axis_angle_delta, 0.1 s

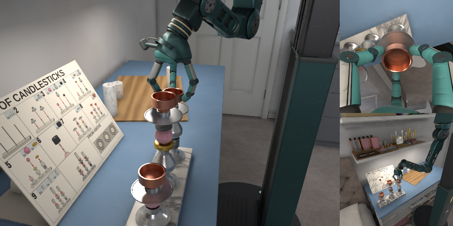R 274 350 990, 0 0 -100, -73 -68 -1, 56, tips 0 -35 152, 32 18 153, -32 18 152. Base. Camera 112 1040 1285, 21 -87 -45, -97 -24 1

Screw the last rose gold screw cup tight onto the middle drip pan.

position: 0.0 0.0 0.0; rotation: 0.19 0.10 -0.98 0.3; gripper: 3.8; thumb: 0.0 1.0 -0.3; index: -1.3 -0.8 -0.4; middle: 1.3 -0.8 -0.4
base: 0.0 0.0 0.0
